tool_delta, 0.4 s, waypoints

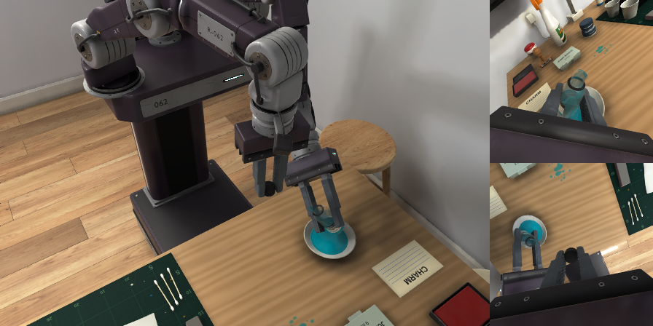R 43 543 487, 0 100 0, -94 0 -34, 23. L 167 655 485, 25 50 -83, -79 61 13, 32. Camera 727, 0 71 71, 100 0 0

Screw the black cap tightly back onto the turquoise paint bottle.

R500499500500500501477 L528539487493504466490
